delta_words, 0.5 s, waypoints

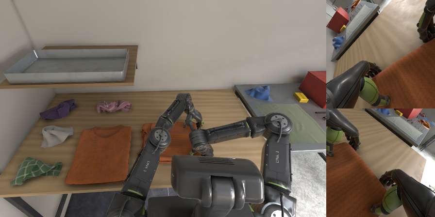R 185 752 527, -27 96 11, 91 22 37, 71, tips 15 4 125, 21 90 125, 4 90 125, -13 89 122, -26 87 110. L 181 754 726, -19 98 8, -98 -19 -9, 71, tips 15 -5 124, 21 -91 125, 4 -91 125, -12 -88 121, -27 -89 109. Base. Camera 777, 1 65 76, 100 -1 0

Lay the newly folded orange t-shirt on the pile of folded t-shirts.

R left 2 down 4 ccw 1 tipright 1 close 16t500507500i499493500m500492501r500495500l499497499 L left 3 down 4 tipright 2 close 33t501481499i500515501m500510500r500510500l500509500 B500500500
